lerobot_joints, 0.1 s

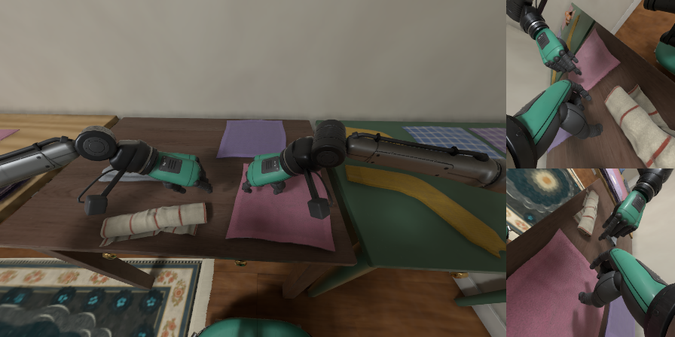R joints 94 46 -86 120 78 -51 -19, 463 -3 830, 28 -1 -96, 2 100 -1, 36, tips 15 12 125, 15 82 125, 7 44 74, -10 40 66, -21 40 59. L joints 80 77 -71 125 100 -51 -53, 456 175 831, 29 0 -96, -3 100 -1, 37, tips 15 -11 124, 15 -82 126, 6 -44 74, -10 -41 66, -21 -39 59. Torso joints 154. Base. Head 3 32. Camera 195 4 1193, 69 4 -72, 5 -100 -1
{"right_j1.pos": 94.1, "right_j2.pos": 46.2, "right_j3.pos": -86.2, "right_j4.pos": 120.2, "right_j5.pos": 77.6, "right_j6.pos": -51.2, "right_j7.pos": -18.9, "right_grip.pos": 38, "right_thumb_x.pos": 14.9, "right_thumb_y.pos": 11.7, "right_thumb_z.pos": 124.6, "right_index_x.pos": 15.2, "right_index_y.pos": 82.3, "right_index_z.pos": 125.3, "right_middle_x.pos": 6.5, "right_middle_y.pos": 43.9, "right_middle_z.pos": 74.0, "right_ring_x.pos": -9.8, "right_ring_y.pos": 40.3, "right_ring_z.pos": 65.9, "right_little_x.pos": -21.0, "right_little_y.pos": 39.5, "right_little_z.pos": 59.3, "left_j1.pos": 79.6, "left_j2.pos": 77.4, "left_j3.pos": -71.1, "left_j4.pos": 125.1, "left_j5.pos": 100.3, "left_j6.pos": -51.4, "left_j7.pos": -53.3, "left_grip.pos": 38, "left_thumb_x.pos": 15.0, "left_thumb_y.pos": -11.2, "left_thumb_z.pos": 124.3, "left_index_x.pos": 14.9, "left_index_y.pos": -82.3, "left_index_z.pos": 125.6, "left_middle_x.pos": 6.5, "left_middle_y.pos": -43.6, "left_middle_z.pos": 73.9, "left_ring_x.pos": -9.7, "left_ring_y.pos": -40.7, "left_ring_z.pos": 65.7, "left_little_x.pos": -21.4, "left_little_y.pos": -39.0, "left_little_z.pos": 59.4, "t1.pos": 153.6, "forward.pos": 0.0, "left.pos": 0.0, "turn_left.pos": 0.0, "pan.pos": 3.0, "tilt.pos": 31.9}

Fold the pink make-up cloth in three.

{"right_j1.pos": 94.0, "right_j2.pos": 47.8, "right_j3.pos": -85.9, "right_j4.pos": 120.8, "right_j5.pos": 79.0, "right_j6.pos": -51.2, "right_j7.pos": -20.1, "right_grip.pos": 36, "right_thumb_x.pos": 14.9, "right_thumb_y.pos": 14.7, "right_thumb_z.pos": 124.6, "right_index_x.pos": 15.2, "right_index_y.pos": 81.3, "right_index_z.pos": 125.3, "right_middle_x.pos": 6.5, "right_middle_y.pos": 43.9, "right_middle_z.pos": 74.1, "right_ring_x.pos": -9.9, "right_ring_y.pos": 40.3, "right_ring_z.pos": 65.9, "right_little_x.pos": -20.7, "right_little_y.pos": 39.5, "right_little_z.pos": 59.4, "left_j1.pos": 79.8, "left_j2.pos": 76.7, "left_j3.pos": -71.1, "left_j4.pos": 125.5, "left_j5.pos": 99.2, "left_j6.pos": -51.5, "left_j7.pos": -51.8, "left_grip.pos": 37, "left_thumb_x.pos": 15.0, "left_thumb_y.pos": -13.2, "left_thumb_z.pos": 124.3, "left_index_x.pos": 14.9, "left_index_y.pos": -81.3, "left_index_z.pos": 125.6, "left_middle_x.pos": 6.4, "left_middle_y.pos": -43.6, "left_middle_z.pos": 74.0, "left_ring_x.pos": -9.7, "left_ring_y.pos": -40.7, "left_ring_z.pos": 65.2, "left_little_x.pos": -20.7, "left_little_y.pos": -39.3, "left_little_z.pos": 59.5, "t1.pos": 153.6, "forward.pos": 0.0, "left.pos": -0.1, "turn_left.pos": 0.0, "pan.pos": 3.0, "tilt.pos": 31.9}
